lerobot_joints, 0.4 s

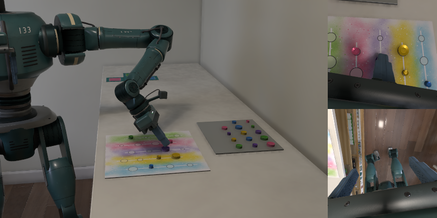R joints 113 28 -85 112 -65 96 -94, 347 -61 281, 0 0 -100, 0 -100 0, 110. L joints 93 75 -121 125 -140 82 121, 390 421 32, 30 49 -82, 85 -52 1, 0. Torso joints 419. Base. Camera 1334 -53 510, -85 42 -33, 45 90 0
{"right_j1.pos": 113.4, "right_j2.pos": 27.8, "right_j3.pos": -85.4, "right_j4.pos": 111.8, "right_j5.pos": -64.9, "right_j6.pos": 96.3, "right_j7.pos": -93.7, "right_grip.pos": 100, "left_j1.pos": 92.5, "left_j2.pos": 75.1, "left_j3.pos": -121.1, "left_j4.pos": 124.5, "left_j5.pos": -139.6, "left_j6.pos": 82.0, "left_j7.pos": 120.8, "left_grip.pos": 0, "t1.pos": 418.6, "forward.pos": 0.0, "left.pos": 0.0, "turn_left.pos": 0.0}

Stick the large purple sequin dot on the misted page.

{"right_j1.pos": 113.4, "right_j2.pos": 27.8, "right_j3.pos": -85.4, "right_j4.pos": 111.8, "right_j5.pos": -64.9, "right_j6.pos": 96.3, "right_j7.pos": -93.7, "right_grip.pos": 100, "left_j1.pos": 92.0, "left_j2.pos": 74.8, "left_j3.pos": -121.3, "left_j4.pos": 124.1, "left_j5.pos": -140.0, "left_j6.pos": 81.6, "left_j7.pos": 121.3, "left_grip.pos": 0, "t1.pos": 418.6, "forward.pos": 0.0, "left.pos": 0.0, "turn_left.pos": 0.0}
